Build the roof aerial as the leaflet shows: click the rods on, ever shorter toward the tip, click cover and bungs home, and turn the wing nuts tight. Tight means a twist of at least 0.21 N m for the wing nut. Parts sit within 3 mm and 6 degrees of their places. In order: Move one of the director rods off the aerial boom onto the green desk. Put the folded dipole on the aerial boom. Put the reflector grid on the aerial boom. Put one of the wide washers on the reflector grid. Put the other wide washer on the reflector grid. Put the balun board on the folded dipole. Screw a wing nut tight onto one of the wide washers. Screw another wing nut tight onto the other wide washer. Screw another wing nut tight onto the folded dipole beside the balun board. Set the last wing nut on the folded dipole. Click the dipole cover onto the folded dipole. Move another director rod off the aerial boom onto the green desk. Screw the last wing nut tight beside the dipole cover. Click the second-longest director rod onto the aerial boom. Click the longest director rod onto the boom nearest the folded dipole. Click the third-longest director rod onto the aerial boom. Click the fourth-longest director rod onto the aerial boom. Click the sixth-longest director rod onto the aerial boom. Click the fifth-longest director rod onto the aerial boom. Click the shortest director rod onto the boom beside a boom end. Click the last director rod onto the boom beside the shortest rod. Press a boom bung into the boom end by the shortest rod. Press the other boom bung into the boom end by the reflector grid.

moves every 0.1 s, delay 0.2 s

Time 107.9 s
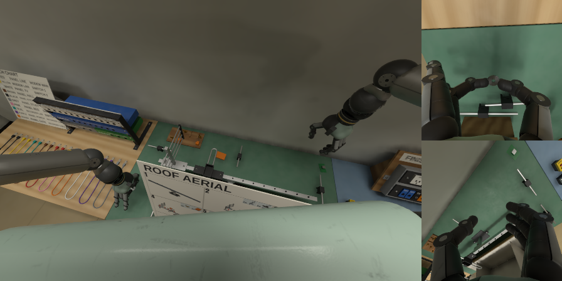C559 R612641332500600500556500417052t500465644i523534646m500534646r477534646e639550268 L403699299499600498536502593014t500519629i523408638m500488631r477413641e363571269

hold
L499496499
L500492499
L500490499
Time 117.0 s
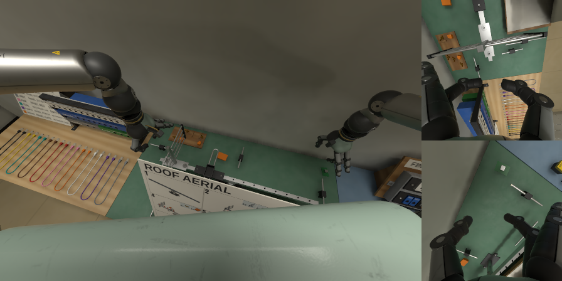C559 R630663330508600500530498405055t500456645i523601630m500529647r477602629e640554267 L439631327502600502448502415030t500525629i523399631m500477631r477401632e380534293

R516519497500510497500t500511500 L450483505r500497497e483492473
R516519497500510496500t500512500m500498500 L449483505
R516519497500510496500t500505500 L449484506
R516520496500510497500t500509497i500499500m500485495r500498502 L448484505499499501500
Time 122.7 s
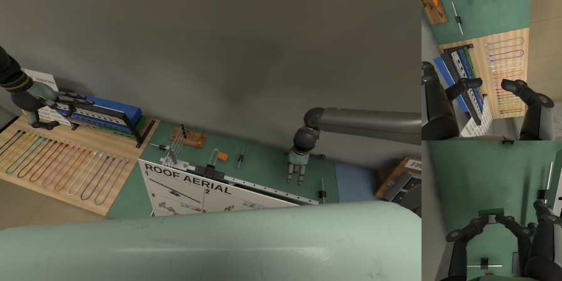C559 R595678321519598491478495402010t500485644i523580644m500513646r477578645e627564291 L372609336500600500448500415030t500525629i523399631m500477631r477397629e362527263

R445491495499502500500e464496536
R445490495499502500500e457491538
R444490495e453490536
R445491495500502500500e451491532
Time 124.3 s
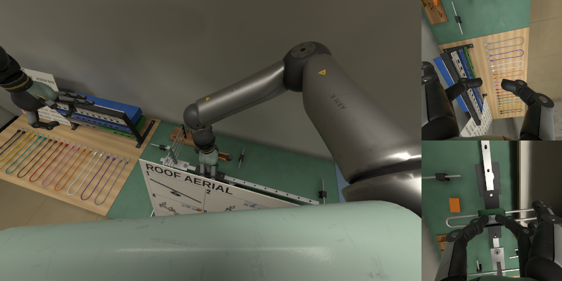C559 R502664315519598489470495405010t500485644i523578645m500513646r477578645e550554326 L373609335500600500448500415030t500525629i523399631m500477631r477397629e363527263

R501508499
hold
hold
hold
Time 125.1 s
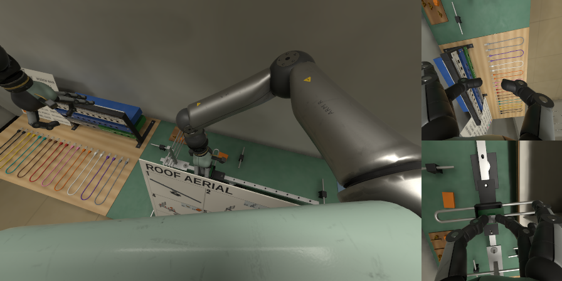C559 R497668314518598489470495405010t500485644i523578645m500513646r477578645e545558325 L373609335500600500448500415030t500525629i523399631m500477631r477397629e363527263

hold
hold
hold
R502500500500500499500
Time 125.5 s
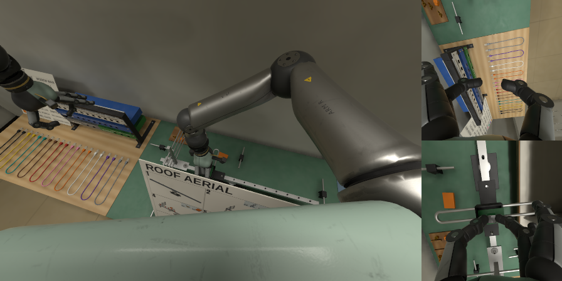C559 R498668314518598489470495405010t500485644i523578645m500513646r477578645e545558325 L373609335500600500448500415030t500525629i523399631m500477631r477397629e363527263

R504501501
R504501500501501499500
R502502499
R501503499500500500500
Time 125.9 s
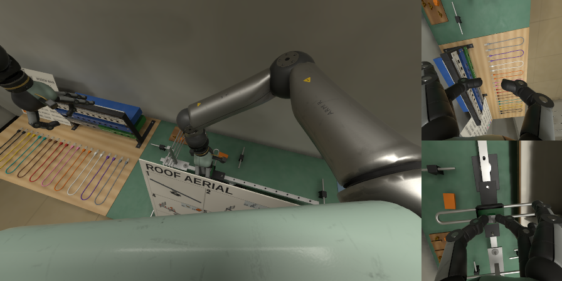C559 R499669315519598489470495405010t500485644i523578645m500513646r477578645e545558325 L373609335500600500448500415030t500525629i523399631m500477631r477397629e363527263

R501504499
R501504499
R501504499
R501504499
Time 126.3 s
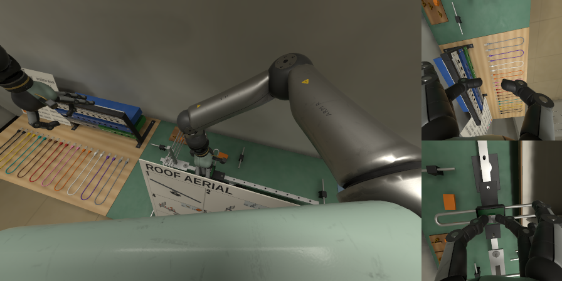C559 R499671315520597489469496405010t500485644i523578645m500513646r477578645e545559325 L373609335500600500448500415030t500525629i523399631m500477631r477397629e363527263

R501504499
R501504499
R501504499
R502504499
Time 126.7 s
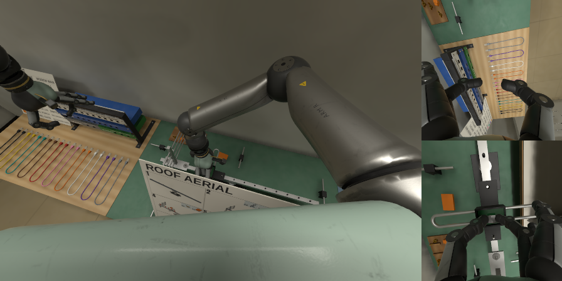C559 R498673315519597489469496405010t500485644i523578645m500513646r477578645e544561325 L373609335500600500448500415030t500525629i523399631m500477631r477397629e363527263

R502504499
hold
hold
hold
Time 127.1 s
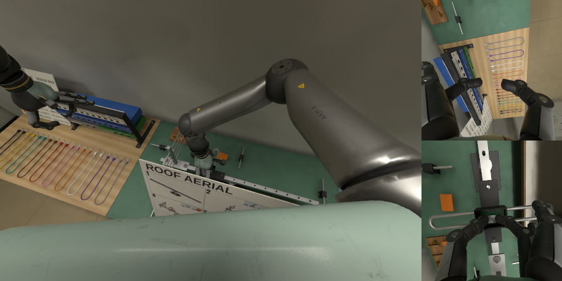C559 R499675315520597489469496405010t500485644i523578645m500513646r477578645e544562324 L373609335500600500448500415030t500525629i523399631m500477631r477397629e363527263

Rt500506498m500490496
Rt500501500m500499500
Rt500499500m500501500
R501499499
Rt500499500m500501500
R501498499t500498500m500501500
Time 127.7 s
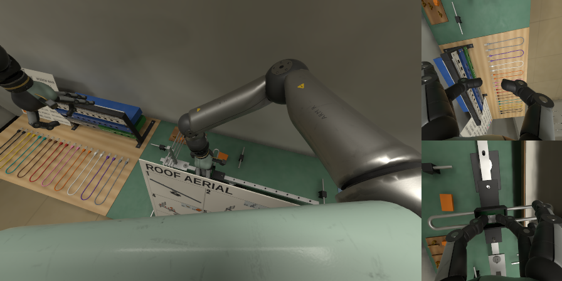C559 R499674315519597489469496405012t500485645i523578645m500515647r477578645e544562324 L373609335500600500448500415030t500525629i523399631m500477631r477397629e363527263

R500492500t500497500m500502500
R501487500m500502500
R510486501
R523488502i500512494r500512494
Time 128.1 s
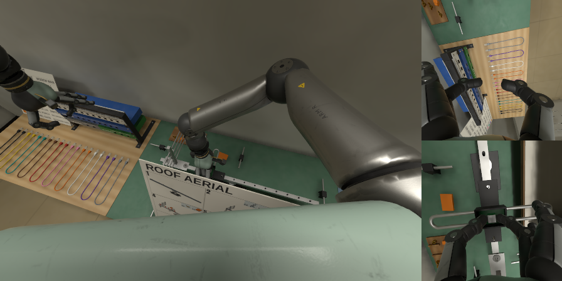C559 R498673315519597489469496405016t500483645i523578645m500516647r477578645e544561325 L373609335500600500448500415030t500525629i523399631m500477631r477397629e363527263

R537493502500500501500i500514492r500514492e533489504
R548496503501500502500i500517490r500517490e543488503
R555497503501500502500i500515490r500515490
R558497502501501503500i500511492r500511492
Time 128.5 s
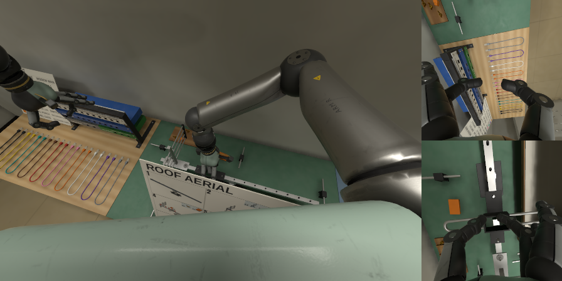C559 R507669316519598489469496405018t500481645i523586641m500517647r477586641e554557326 L373609335500600500448500415030t500525629i523399631m500477631r477397629e364527263

R558497502502501503500i500507494r500507494
R556498502502500503500e561498485
R557498503502500503500e565501478
R557498503502500504500r500502498e567505470
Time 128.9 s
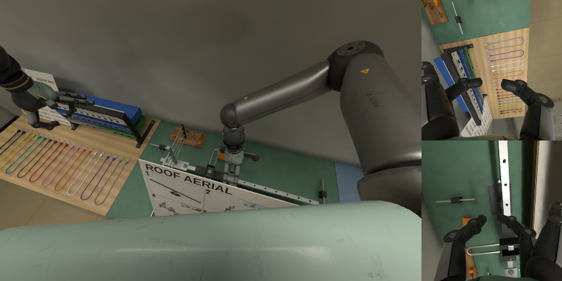C559 R530668317515599492469497405018t500481645i523600631m500517647r477600632e578552324 L373609335500600500448500415030t500525629i523399631m500477631r477397629e363527263

R558498503502500504500e564504464
R558499502502500503500e557501461
R558498503502501503500r500505496e554500456
R557498502502501503500e547503453
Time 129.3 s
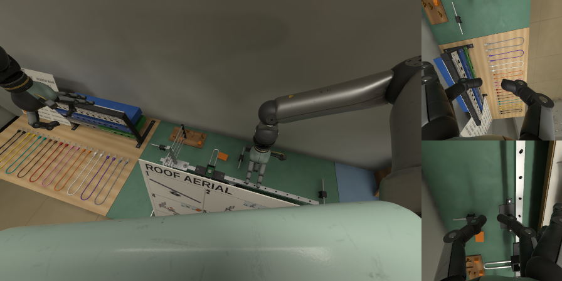C559 R554667319509599494469497405018t500481645i523602629m500517647r477598634e607553312 L372609335500600500448500415030t500525629i523399631m500477631r477397629e363527263

R558498502502500503500
R557498503503500503500
R557498503503500503500r500502498
R554498503502500502500
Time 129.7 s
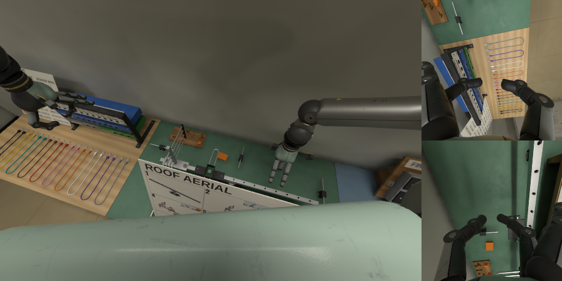C559 R579666321504600497469499405018t500481645i523602629m500517647r477601631e628554291 L372609335500600500448500415030t500525629i523399631m500477631r477397629e362527263

R549498503501500501500
R543498503501500501500r500502498
R532498502r500503497
R521499500
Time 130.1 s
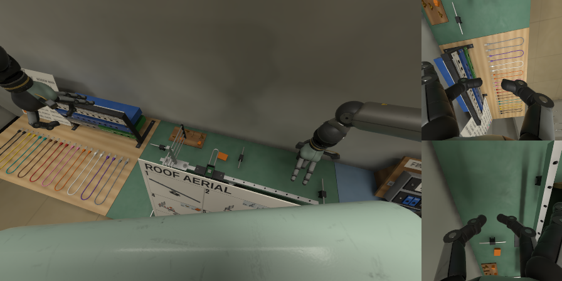C559 R602666322501600500469500405018t500481645i523602629m500517647r477601631e638553273 L372609336500600500448500415030t500525629i523399631m500477631r477397629e362527264

R510499499
hold
hold
hold
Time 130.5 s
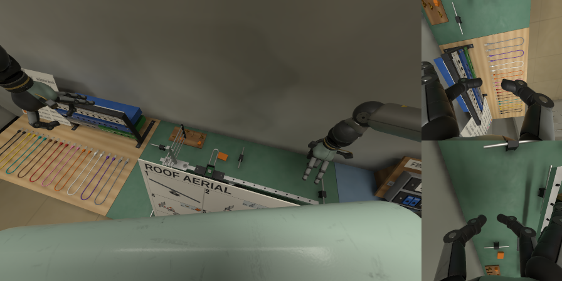C559 R612666323500600500469500405018t500481645i523602629m500517647r477601631e640553268 L372609336500600500448500415030t500525629i523399631m500477631r477397629e362527264

hold
hold
R499499500
hold
R499500499
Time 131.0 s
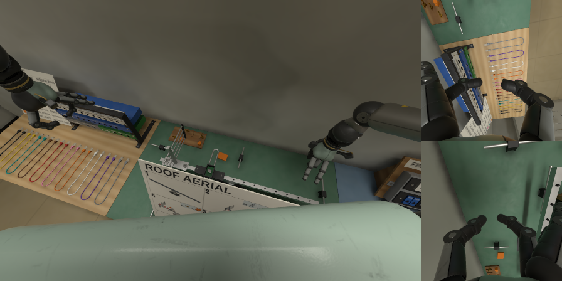C559 R612665323500600500469500405018t500481645i523602629m500517647r477601631e640553268 L372609336500600500448500415030t500525629i523399631m500477631r477397629e362527264

hold
hold
hold
R500499499 B500502491
B500505476
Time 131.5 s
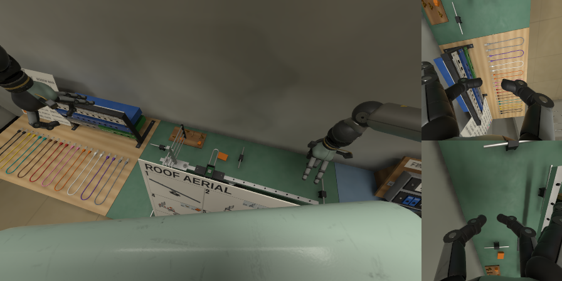C559 R612666323500600500469500405018t500481645i523602629m500517647r477601631e640553268 L372609336500600500448500415030t500525629i523399631m500477631r477397629e362527264

B501509459
B501512446
B502514437
B502515434
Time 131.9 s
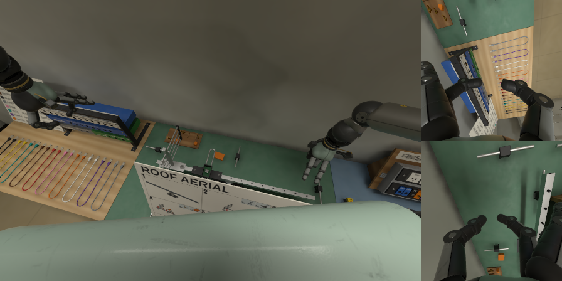C559 R612666323500600500469500405018t500481645i523602629m500517647r477601631e640553268 L372609336500600500448500415030t500525629i523399631m500477631r477397629e362527264

B501514435
B501513442
B501510455
B501507470
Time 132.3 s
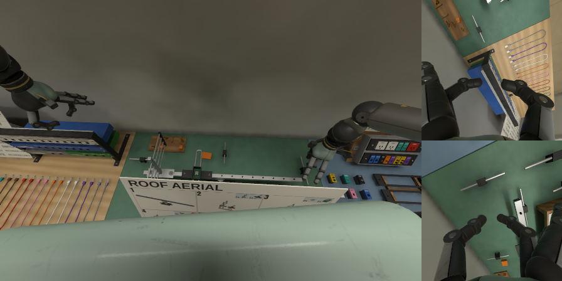C559 R612666323500600500469500405018t500481645i523602629m500517647r477601631e640553268 L372609336500600500448500415030t500525629i523399631m500477631r477397629e363527264

B500502487
hold
hold
hold
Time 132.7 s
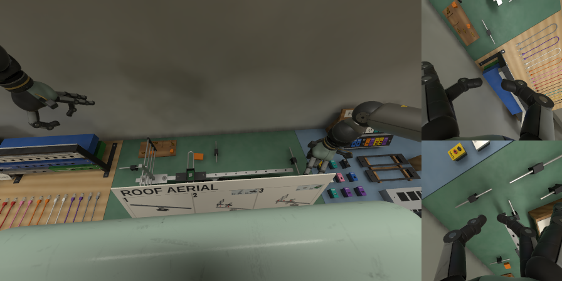C559 R612666323500600500469500405018t500481645i523602629m500517647r477601631e640553268 L372609336500600500448500415030t500525629i523399631m500477631r477397629e363527264

hold
hold
hold
Lt500505506m500494506
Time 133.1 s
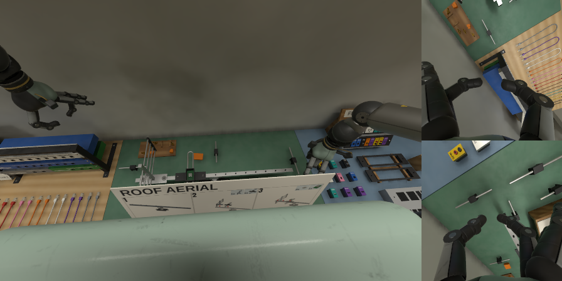C559 R612666323500600500469500405018t500481645i523602629m500517647r477601631e640553268 L372609336500600500448500415030t500525629i523399631m500477631r477397629e362527264

Lt500519515m500479515
Lt500537517m500461516
Lt500542511m500457509
Lt500531504m500470502
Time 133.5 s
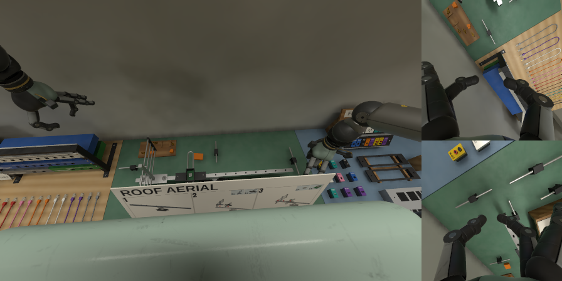C559 R612666323500600500469500405018t500481645i523602629m500517647r477601631e640553268 L372609336500600500448500415052t500534638i523399631m500464641r477397629e362527264

Lt500521498m500484499
Lt500510498
hold
L501500499t500497499m500502500
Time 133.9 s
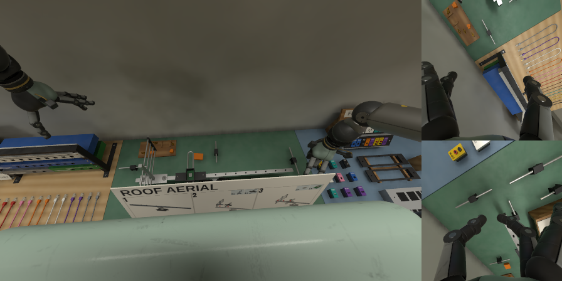C559 R612666323500600500469500405018t500481645i523602629m500517647r477601631e640553268 L372609336500600500448500415126t500573645i523399631m500426647r477397629e362527264

L503504501t500493500m500506500
L507510503t500490500m500509500
L511518506501502501500t500489500m500510500
L515524510502504501500t500491500m500511500
L518529512503507501500t500493500m500511500
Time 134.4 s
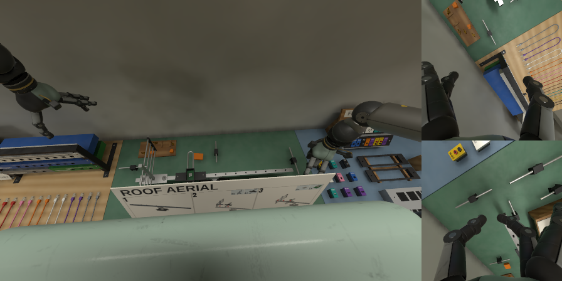C559 R612666323500600500469500405018t500481645i523602629m500517647r477601631e640553268 L374611337500600500448500414119t500568645i523399631m500432647r477397629e363527265

L520532513505510502500t500495500m500511500
L521534513506513502500t500495500m500511500
L522536513507515502500t500494500m500511500
L522536513508516502500t500493499m500511499e501522510
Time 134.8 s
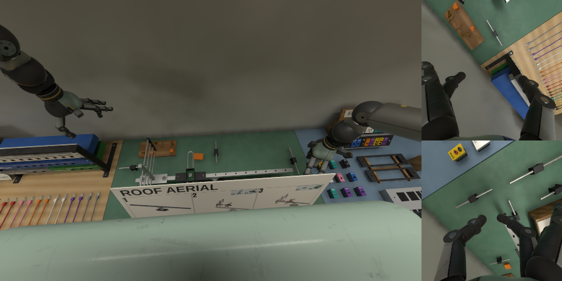C559 R612666323500600500469500405018t500481645i523602629m500517647r477601631e640553268 L381624342498600504440502420096t500559646i523399631m500445647r477397629e364531270

L521535513509515501500t500492499m500511500e500526508
L520535513508515501500t500492499m500511500e502523509
L521535513508516500500t500492500m500511500e502524508
L521536514509516500500t500491500m500505500e503523508
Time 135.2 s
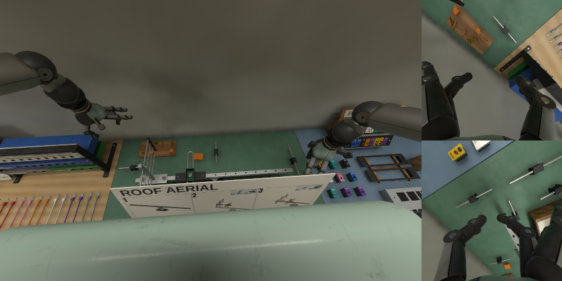C559 R612666323500600500469500405018t500481645i523602629m500517647r477601631e640553268 L391640348497599515423508436077t500552645i523399631m500458646r477397629e365539275

L520536514509516500500t500491500m500505500e505520510
L521535513508516499500t500491500
L521535514508516498500t500491500
L520535514508515498500t500499500m500504500
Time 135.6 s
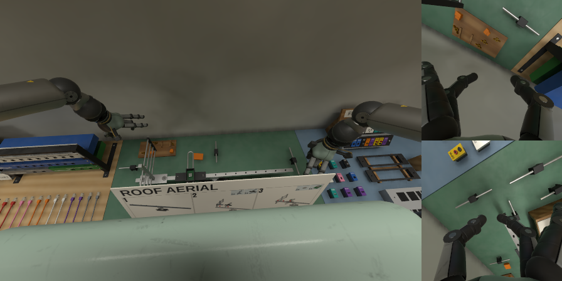C559 R612666323500600500469500405018t500481645i523602629m500517647r477601631e640553268 L400655355502596527411513457059t500543645i523399631m500466647r477397629e367548279

L520536514508516498500t500496499i500501500m500509498r500505504
L520537514508516497500t500498500i500498498m500500499r500500501
L520536515508515497500t500495500m500498500
L520536515507513497500i500497498
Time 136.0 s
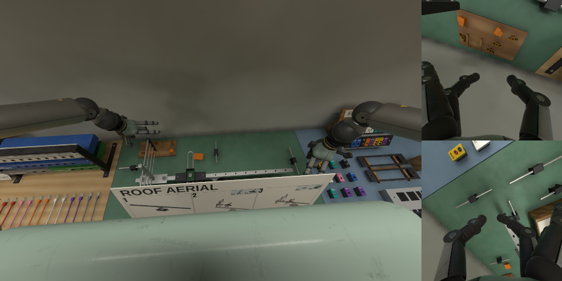C559 R612666323500600500469500405018t500481645i523602629m500517647r477601631e640553268 L410671362512593535404519481049t500538645i523400631m500471646r477398630e371558284

L520536515505511497500i500496496
L518533514503507498500r500499499
L515529512502503499500i500498498
L510522509502501500500
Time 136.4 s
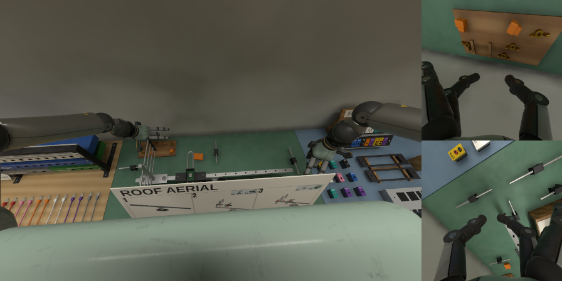C559 R612666323500600500469500405018t500481645i523602629m500517647r477601631e640553268 L419687369523589540403524501046t500533645i523400631m500470646r477398630e379570290

L505514506
L501506503
hold
hold
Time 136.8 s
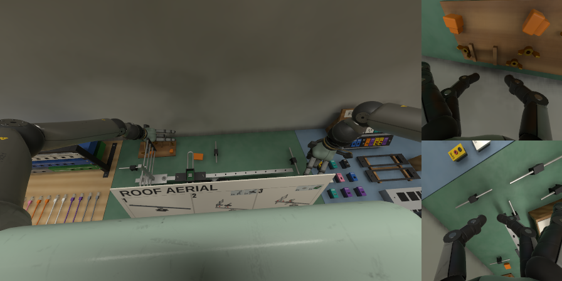C559 R612666323500600500469500405018t500481645i523602629m500517647r477601631e640553267 L424698373525588541403525505045t500533645i523397629m500470646r477398629e386578294

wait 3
L500499500
hold
L499499500
L499499499
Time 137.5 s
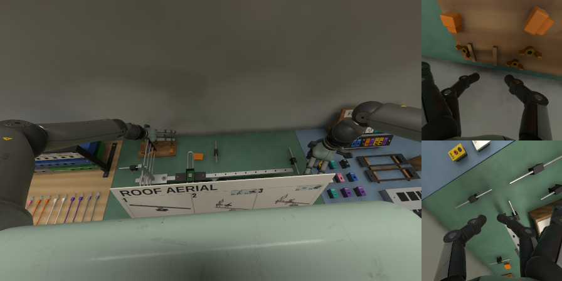C559 R612666323500600500469500405018t500481645i523602629m500517647r477601631e640553268 L424698374525588541403525505045t500533645i523397629m500470646r477398629e387579295

hold
L500500499
L501503501
L502508503500500499500
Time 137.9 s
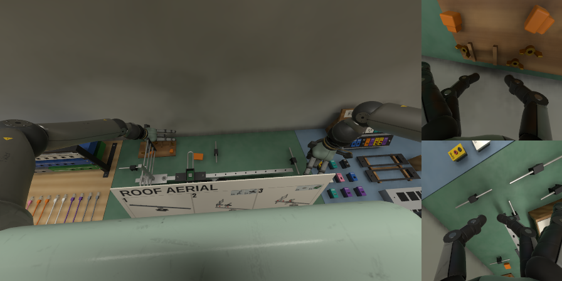C559 R612666323500600500469500405018t500481645i523602629m500517647r477601631e640553268 L424698374525588541403525505045t500533645i523397629m500470646r477398629e387579295

L503511505
L503512505
L503511505
L502509503
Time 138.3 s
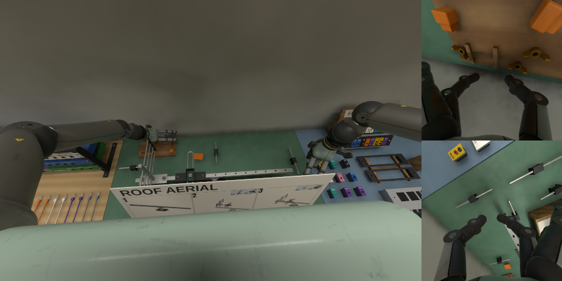C559 R612666323500600500469500405018t500481645i523602629m500517647r477601631e640553268 L425702376526588541404526505045t500533645i523397629m500470646r477398629e390582296

L502505498
L500501494500500500500
L499500490
L500499489
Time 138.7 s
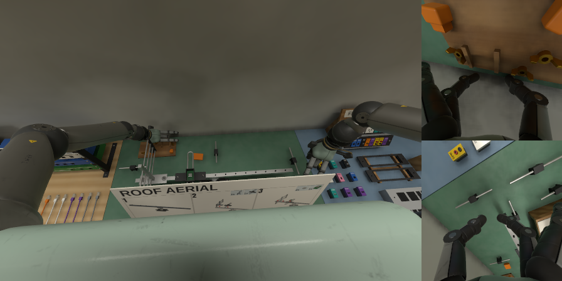C559 R612666323500600500469500405018t500481645i523602629m500517647r477601631e640553268 L426706376525588541403526505045t500533645i523397629m500470646r477398629e394586296

L500499489
L500499489
L500500489
L500500489
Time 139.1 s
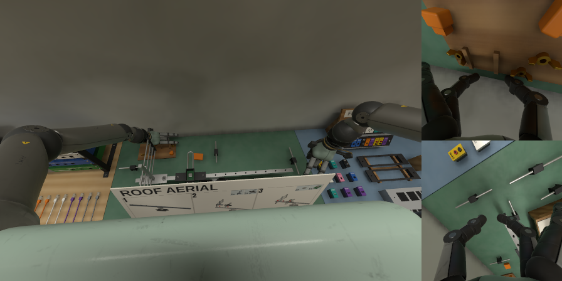C559 R612666323500600500469500405018t500481645i523602629m500517647r477601631e640553268 L427706372525588541403526505045t500533645i523397629m500470646r477398629e391585295

L501499489
L500499490
L499500491
L500500491
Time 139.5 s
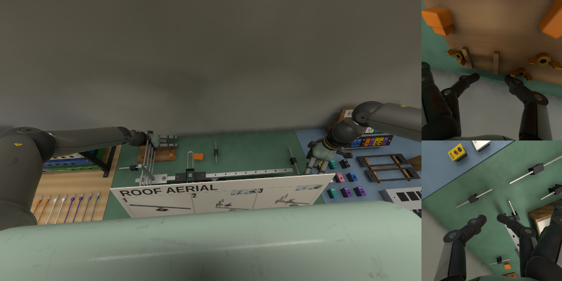C559 R612666323500600500469500405018t500481645i523602629m500517647r477601631e640553268 L427705368525588541403526505045t500533645i523397629m500470646r477398629e388584293

hold
hold
hold
L500498500
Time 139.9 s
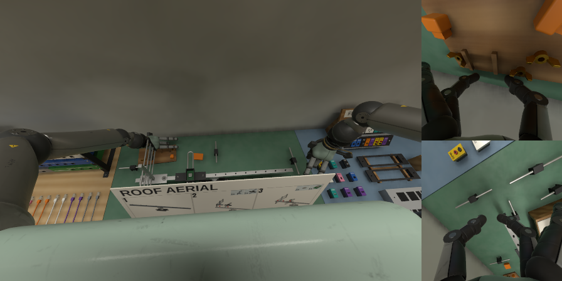C559 R612666323500600500469500405018t500481645i523602629m500517647r477601631e640553268 L427706366525588541403526505045t500533645i523397629m500470646r477398629e386584292

L499498501500501499500
L498498501499506500500
L497498500499513501500
L495497501499520502500
L493496499498526503500
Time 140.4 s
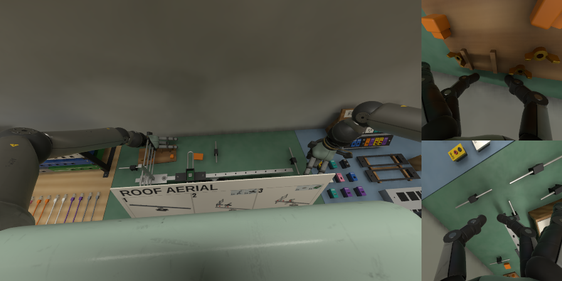C559 R612666323500600500469500405018t500481645i523602629m500517647r477601631e640553268 L427705366528588538404526511045t500533645i523397629m500470646r477397629e387583292

L487492496498531504500e508494509
L480487492498535504500e506493507
L473483487499537505500e502491505
L472480485500537505500e502488506
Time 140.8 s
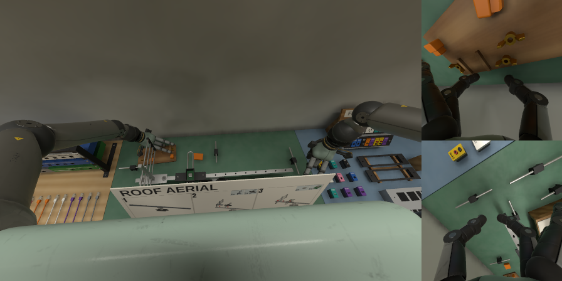C559 R612666323500600500469500405018t500481645i523602629m500517647r477601631e640553268 L423703365536590523415522548045t500533645i523398629m500470646r477397629e389581296

L474482483500538505500e506490509
L480485484500539505500e512494511
L489491486501538505500e516498512
L497495488501537505500e521501514
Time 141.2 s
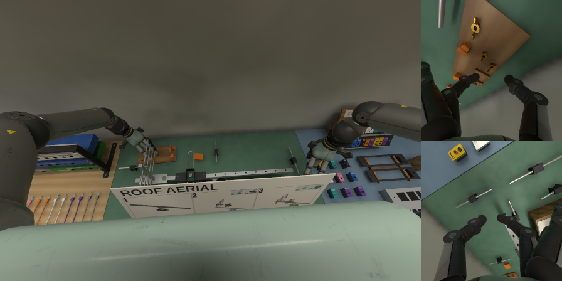C559 R612666323500600500469500405018t500481645i523602629m500517647r477601631e640553268 L412696359536593502453516587045t500533645i523398629m500470646r477397629e390576298

L503499488502538505500e522505513
L506502489503539504500e521505511
L507504492504539503500e522507511
L505503497504539503500e524507510
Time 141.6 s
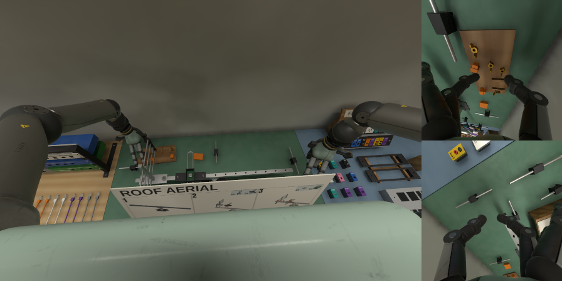C559 R612666323500600500469500405018t500481645i523602629m500517647r477601631e640553267 L410695353527595487506511599045t500533645i523398629m500470646r477397629e395575302

L504502499504538503500e521505509
L502502500505539502500e516504507
L501500500505539501500
L501500500505538500500e507501503
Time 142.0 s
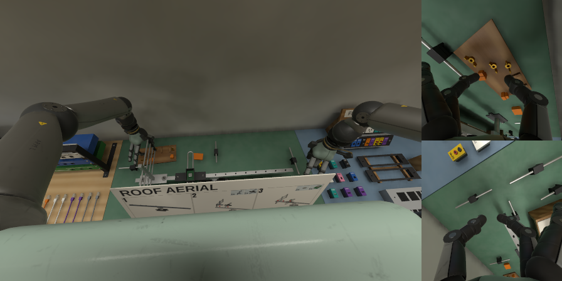C559 R612665323500600500469500405018t500481645i523602629m500517647r477601631e640553267 L412696353514597482559506580045t500533645i523398629m500470646r477397629e403577306

L500500500504535499500
L500501499503530499500e504502501
L500500500503527499500
L500500499503524499500
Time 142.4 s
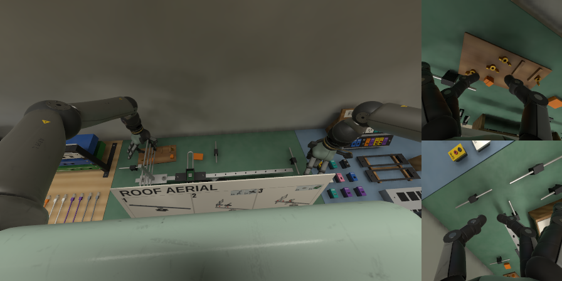C559 R612666323500600500469500405018t500481645i523602629m500517647r477601631e640553268 L412697353505598483593502538045t500533645i523398629m500470646r477397629e405576307

L499499499502514499500
hold
hold
L500499499500500500500
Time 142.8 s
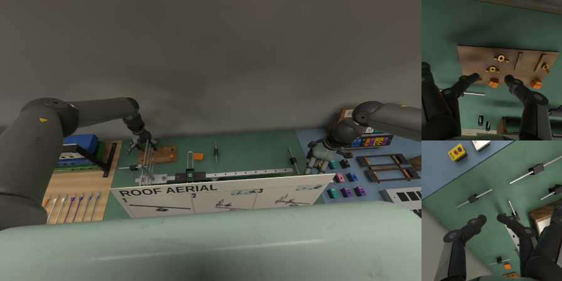C559 R612666323500600500469500405018t500481645i523602629m500517647r477601631e640553267 L413697354502599486599500511045t500533645i523398629m500470646r477397629e404574307

L500500499
L500504497
L501509496t500498500m500501500
L501513496m500503500r500500501
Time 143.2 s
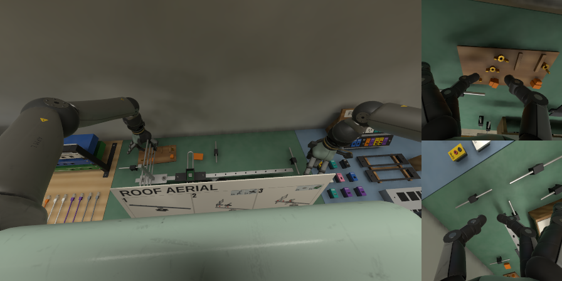C559 R612666323500600500469500405018t500481645i523602629m500517647r477601631e640553267 L413697354502599486599500511045t500533645i523398629m500470646r477397629e404574307

L501514496t500494499i500504503m500508499r500504503
L500513496t500498500i500499500m500502500r500500501
L499511497t500495500m500504500
L499506498t500493501i500498498m500504501
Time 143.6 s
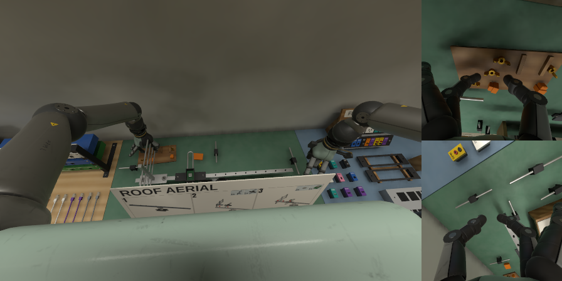C559 R612666323500600500469500405018t500481645i523602629m500517647r477601631e640553267 L413703352502599486599500511038t500530645i523399631m500474646r477400631e407578307

L500502498t500496500
Lt500495500m500504500
Lm500502500
Lt500495499i500501501m500507498r500499499
